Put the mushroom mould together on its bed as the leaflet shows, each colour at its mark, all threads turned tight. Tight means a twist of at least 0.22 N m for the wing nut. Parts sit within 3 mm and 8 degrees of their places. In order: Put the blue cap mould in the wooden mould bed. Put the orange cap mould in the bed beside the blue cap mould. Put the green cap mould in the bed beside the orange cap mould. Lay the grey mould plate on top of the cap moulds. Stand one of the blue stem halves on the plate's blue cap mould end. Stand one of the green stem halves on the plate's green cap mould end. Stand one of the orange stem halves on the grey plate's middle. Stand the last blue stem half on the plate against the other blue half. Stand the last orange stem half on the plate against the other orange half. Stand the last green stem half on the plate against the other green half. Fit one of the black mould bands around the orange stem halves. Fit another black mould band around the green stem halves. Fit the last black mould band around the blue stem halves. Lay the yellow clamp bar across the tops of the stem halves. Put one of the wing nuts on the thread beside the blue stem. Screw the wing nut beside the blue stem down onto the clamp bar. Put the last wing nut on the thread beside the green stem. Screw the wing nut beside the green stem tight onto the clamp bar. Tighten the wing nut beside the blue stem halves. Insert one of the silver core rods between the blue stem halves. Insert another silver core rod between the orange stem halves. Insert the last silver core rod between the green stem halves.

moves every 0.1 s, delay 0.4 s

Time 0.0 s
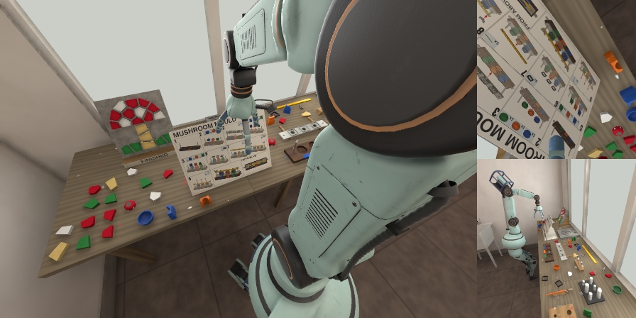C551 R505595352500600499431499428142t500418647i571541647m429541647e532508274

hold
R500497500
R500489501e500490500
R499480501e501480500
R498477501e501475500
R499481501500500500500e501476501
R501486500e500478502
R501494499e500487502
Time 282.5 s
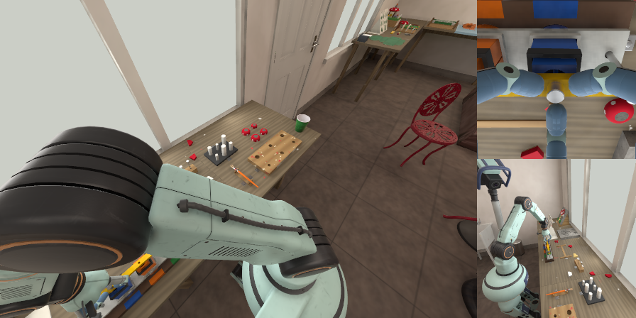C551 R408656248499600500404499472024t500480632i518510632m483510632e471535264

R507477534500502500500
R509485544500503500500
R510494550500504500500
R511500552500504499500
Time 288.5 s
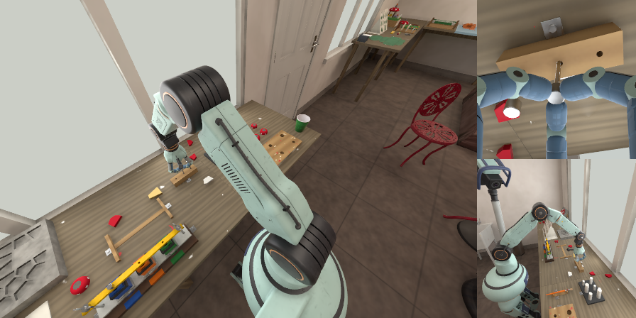C551 R433660363500600500400500498009t500487631i511506632m489506632e484543319

R497474454499496499500
R496481450499496500500
R495488449499497500500
R495491446499496500500
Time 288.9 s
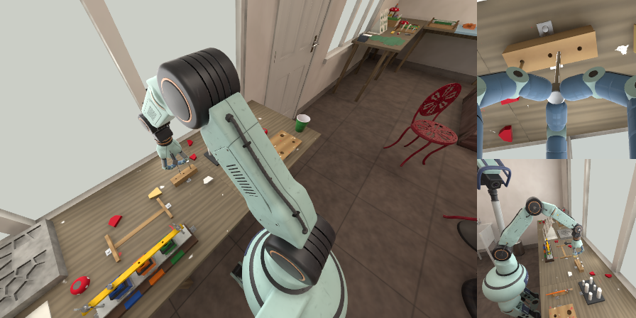C551 R432645355500600501400500496009t500487631i511506632m489506632e489533311

R496494447499496500500
R496494447499496500500
R496494447499496500500
R496494447499496500500
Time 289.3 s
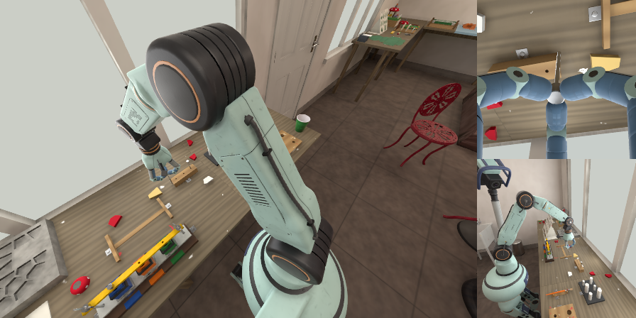C551 R431636334500600501400500491009t500487631i511506632m489506632e493524299

R496494447499496500500
R496494447499496500500
R496494446499496500500
R495496448499496500500
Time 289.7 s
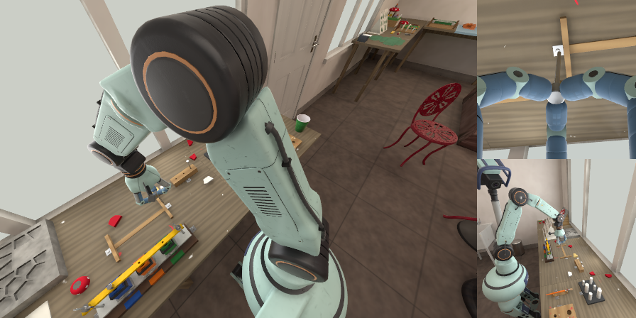C551 R429633311500600501401500484009t500487631i511506632m489506632e497519289

R495499449499496500500
R496503453499496499500
R498507465499497499500
R498509479499498500500
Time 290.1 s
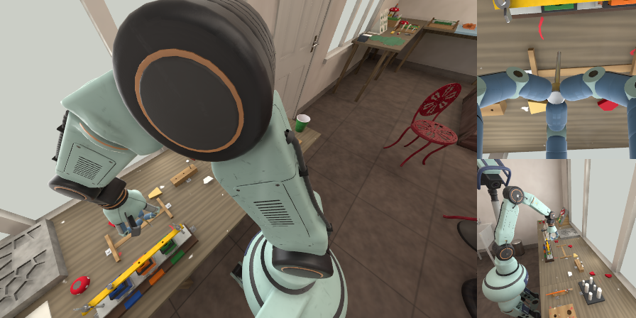C551 R428630288500600501402500478009t500487631i511506632m489506632e499517281

R499506490
R500503496
R500501499
hold
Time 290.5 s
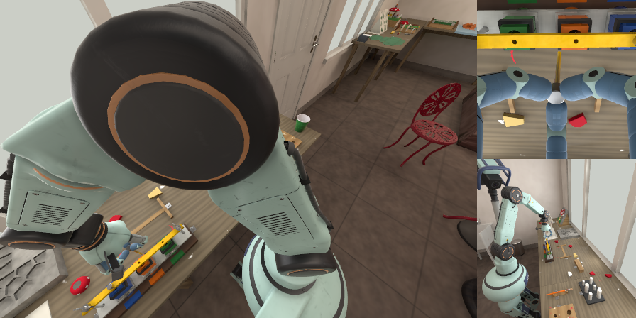C551 R427631268500600501404501473009t500487631i511506632m489506632e496517275

R500500500t500504498m505496497
hold
hold
R499501500
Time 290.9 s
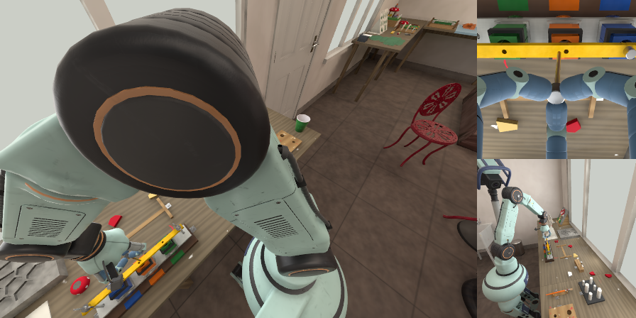C551 R426633265500600500404500472009t500487631i511506632m489506632e495518274

R497502499501500499500
R495503498501500498500
R495503498501500498500
R495503498500500498500
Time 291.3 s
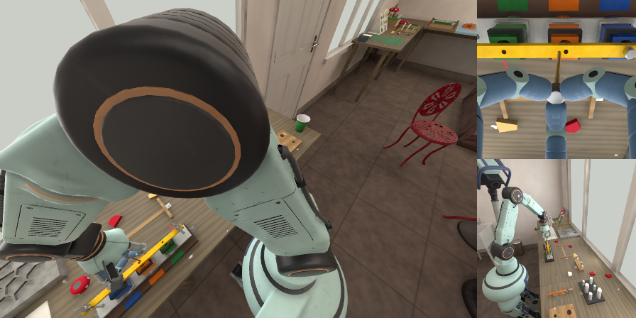C551 R426633265500600500404500472009t500487632i511506632m489506632e495518274

R495503498500500497500
R495502498
R497503499
R499504500
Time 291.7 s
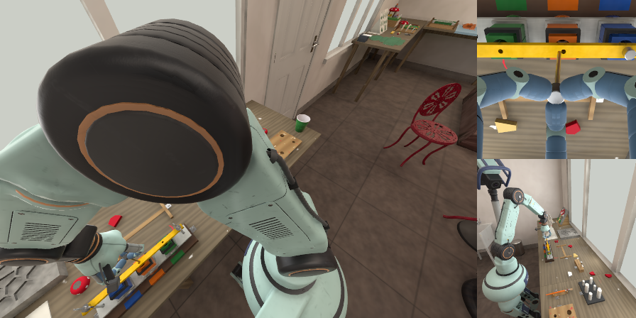C551 R425634264502600501404502472009t500487632i511506632m489506632e492519273

R500503501
R500503501
R500504500
R500505500i494497497m506496496
